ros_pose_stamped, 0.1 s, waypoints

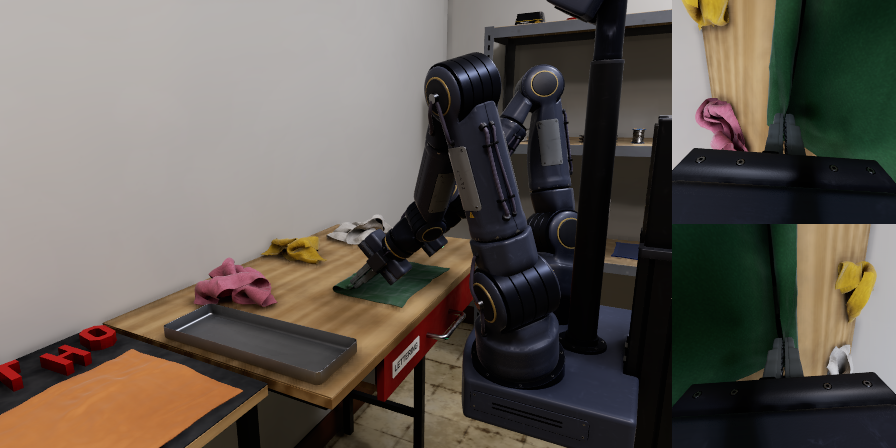R 421 -126 829, 72 1 -70, 70 2 72, 2. L 422 92 828, 71 1 -70, -70 -2 -71, 2. Base. Camera -106 1013 1219, 52 -82 -24, -85 -53 -3
right_pose: {position: {x: 0.4208, y: -0.1261, z: 0.8290}, orientation: {x: 0.645, y: 0.659, z: 0.277, w: 0.272}}
right_gripper: {position: 0.0020}
left_pose: {position: {x: 0.4218, y: 0.0924, z: 0.8280}, orientation: {x: -0.659, y: 0.644, z: -0.273, w: 0.275}}
left_gripper: {position: 0.0021}
base: {forward: 0.0000, left: 0.0000, turn_left: 0.000}

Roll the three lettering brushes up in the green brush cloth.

right_pose: {position: {x: 0.4088, y: -0.1256, z: 0.8217}, orientation: {x: 0.642, y: 0.656, z: 0.283, w: 0.278}}
right_gripper: {position: 0.0029}
left_pose: {position: {x: 0.4104, y: 0.0923, z: 0.8209}, orientation: {x: -0.657, y: 0.642, z: -0.279, w: 0.280}}
left_gripper: {position: 0.0029}
base: {forward: 0.0000, left: -0.0001, turn_left: 0.000}
